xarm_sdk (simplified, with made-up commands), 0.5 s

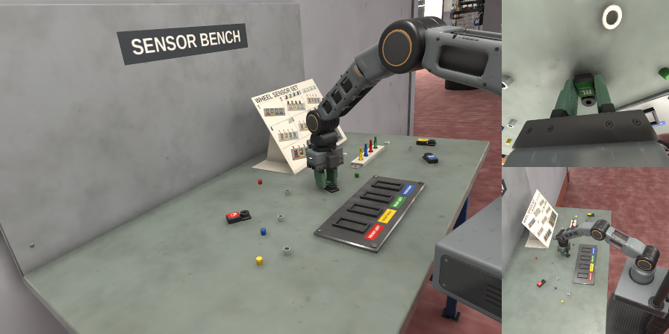R 643 -61 22, -1 0 -100, -17 -99 0, 30. Base. Camera -29 601 435, 80 -49 -34, -55 -82 -13
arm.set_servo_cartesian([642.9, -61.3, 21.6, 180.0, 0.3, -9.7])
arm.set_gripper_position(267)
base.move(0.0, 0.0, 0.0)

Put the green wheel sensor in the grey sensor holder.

arm.set_servo_cartesian([640.2, -61.7, 40.0, 179.9, 0.3, -11.7])
arm.set_gripper_position(0)
